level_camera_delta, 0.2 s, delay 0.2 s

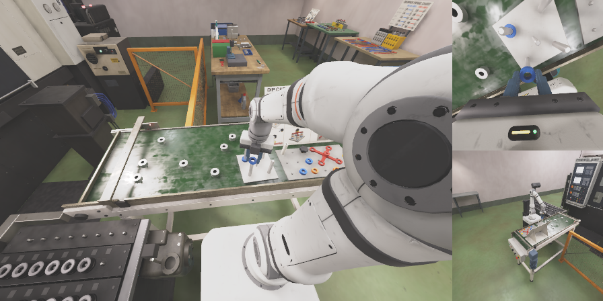R 107 468 375, 0 100 0, 96 0 -28, 30. Base. Head -6 48. Camera 597, 0 74 67, 100 0 0

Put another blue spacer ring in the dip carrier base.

R499526498500500500470
